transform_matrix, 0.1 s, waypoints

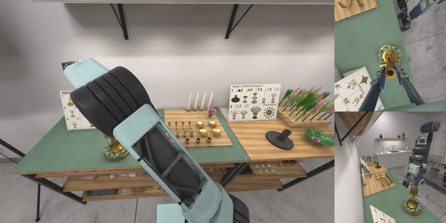R 427 441 249, 0 0 -100, -100 3 0, 30. Base. Camera 5 131 676, 77 -3 -64, -4 -100 0
matrix: -0.027 -1.000 0.003 0.427 -1.000 0.027 -0.002 0.441 0.002 -0.003 -1.000 0.249; gripper: 0.030
base: 0.000 0.000 0.000

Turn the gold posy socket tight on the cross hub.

matrix: -0.469 -0.883 -0.009 0.426 -0.883 0.469 -0.001 0.441 0.005 0.007 -1.000 0.247; gripper: 0.018
